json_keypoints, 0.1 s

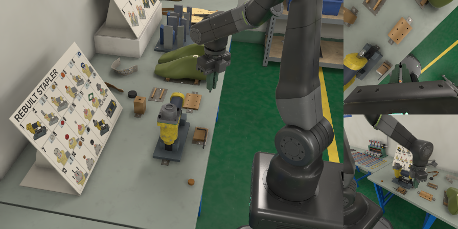R 341 -270 937, 1 -1 -100, -67 -74 0, 7. Base. Camera 261 821 1673, 15 -77 -62, -98 -20 1
{"arm": {"points": [340.8, -269.2, 1056.8, 350.5, -259.8, 936.8, 332.4, -279.9, 936.9]}, "base": [0.0, 0.0, 0.000]}

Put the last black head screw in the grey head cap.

{"arm": {"points": [339.8, -222.8, 1080.5, 347.0, -215.1, 960.5, 333.4, -229.8, 960.4]}}
